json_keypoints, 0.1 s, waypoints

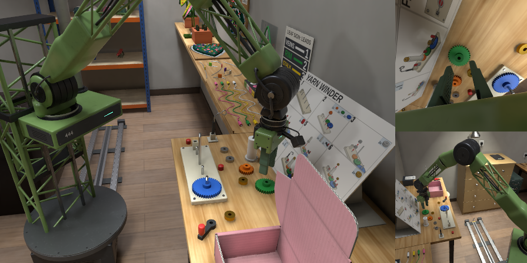R 928 15 65, 0 0 -100, -8 -100 0, 36. Base. Camera 1128 -697 580, -45 75 -48, 86 51 0
{"arm": {"points": [928.8, 15.4, 185.3, 930.6, 42.6, 65.2, 926.0, -12.7, 65.5]}, "base": [0.0, 0.0, 0.000]}

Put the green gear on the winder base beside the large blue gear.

{"arm": {"points": [931.6, 18.3, 161.3, 934.8, 46.2, 41.4, 929.6, -9.1, 41.3]}, "base": [0.0, 0.1, 0.000]}
